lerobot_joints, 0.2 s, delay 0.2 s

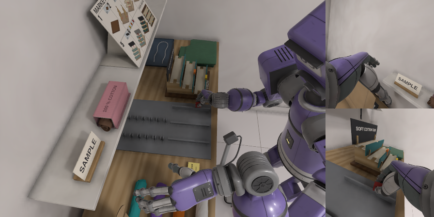R joints -3 21 3 132 -26 -100 104, 311 -385 78, 35 -14 -93, -13 -99 9, 8, tips 15 35 124, 24 57 125, 7 58 125, -10 41 60. L joints 73 34 -13 126 24 -96 82, 551 206 518, 70 -46 -55, -68 -66 -31, 96, tips 15 12 123, 21 -106 124, 4 -106 125, -13 -107 122. Torso joints 487. Base. Camera 525 405 1026, -1 -63 -77, -100 7 -5
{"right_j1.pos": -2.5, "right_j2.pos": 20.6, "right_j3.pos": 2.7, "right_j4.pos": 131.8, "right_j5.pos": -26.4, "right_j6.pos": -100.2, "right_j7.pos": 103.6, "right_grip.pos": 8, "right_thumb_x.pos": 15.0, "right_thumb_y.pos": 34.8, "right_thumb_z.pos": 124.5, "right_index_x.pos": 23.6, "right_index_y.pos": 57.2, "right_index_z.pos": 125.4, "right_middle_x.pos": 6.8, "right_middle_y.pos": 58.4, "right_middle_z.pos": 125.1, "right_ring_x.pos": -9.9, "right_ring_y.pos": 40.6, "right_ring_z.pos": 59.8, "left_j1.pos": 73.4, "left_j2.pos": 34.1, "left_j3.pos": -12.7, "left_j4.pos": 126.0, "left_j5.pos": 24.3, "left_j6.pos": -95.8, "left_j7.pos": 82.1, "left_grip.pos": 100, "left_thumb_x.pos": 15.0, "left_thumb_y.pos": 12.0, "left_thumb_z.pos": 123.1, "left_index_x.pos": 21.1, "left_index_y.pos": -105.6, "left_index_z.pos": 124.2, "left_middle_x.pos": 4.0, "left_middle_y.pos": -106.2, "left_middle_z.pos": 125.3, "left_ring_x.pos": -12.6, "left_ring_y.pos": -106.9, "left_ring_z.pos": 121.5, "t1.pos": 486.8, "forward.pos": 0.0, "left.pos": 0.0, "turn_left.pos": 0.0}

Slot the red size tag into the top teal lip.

{"right_j1.pos": 4.7, "right_j2.pos": 30.9, "right_j3.pos": 7.5, "right_j4.pos": 131.6, "right_j5.pos": -8.8, "right_j6.pos": -95.7, "right_j7.pos": 90.3, "right_grip.pos": 0, "right_thumb_x.pos": 17.2, "right_thumb_y.pos": 52.3, "right_thumb_z.pos": 118.0, "right_index_x.pos": 21.8, "right_index_y.pos": 47.9, "right_index_z.pos": 122.4, "right_middle_x.pos": 6.2, "right_middle_y.pos": 51.2, "right_middle_z.pos": 122.0, "right_ring_x.pos": -9.9, "right_ring_y.pos": 42.0, "right_ring_z.pos": 56.5, "left_j1.pos": 73.8, "left_j2.pos": 34.1, "left_j3.pos": -12.6, "left_j4.pos": 126.0, "left_j5.pos": 24.4, "left_j6.pos": -96.0, "left_j7.pos": 82.0, "left_grip.pos": 100, "left_thumb_x.pos": 15.0, "left_thumb_y.pos": 12.0, "left_thumb_z.pos": 123.1, "left_index_x.pos": 21.1, "left_index_y.pos": -105.6, "left_index_z.pos": 124.2, "left_middle_x.pos": 4.0, "left_middle_y.pos": -106.2, "left_middle_z.pos": 125.3, "left_ring_x.pos": -12.6, "left_ring_y.pos": -106.9, "left_ring_z.pos": 121.5, "t1.pos": 485.7, "forward.pos": -0.1, "left.pos": -0.1, "turn_left.pos": 0.0}
